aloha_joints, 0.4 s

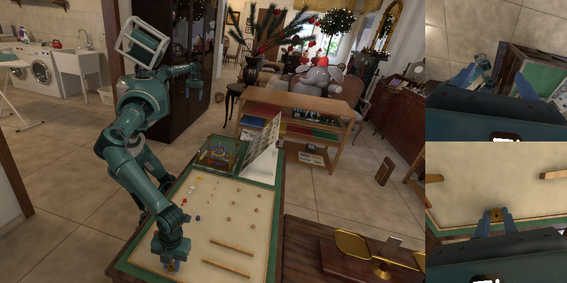R joints 57 96 -88 61 -70 65 -113, 242 -729 23, 2 0 -100, 96 -29 2, 27. L joints 142 88 -119 128 -74 107 110, 299 360 240, 0 0 -100, 92 -38 0, 86. Torso joints 367. Base. Camera 281 -1164 714, 10 88 -47, 99 -7 9
[2.479, 1.542, -2.082, 2.242, -1.293, 1.862, 1.916, 0.78, 0.995, 1.682, -1.535, 1.062, -1.218, 1.131, -1.980, 0.24, 0.367, 0.000, 0.000, 0.000]

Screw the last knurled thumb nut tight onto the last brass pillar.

[2.479, 1.543, -2.082, 2.241, -1.294, 1.862, 1.915, 0.78, 1.008, 1.722, -1.487, 1.126, -1.263, 1.175, -1.963, 0.00, 0.367, 0.000, 0.000, 0.000]
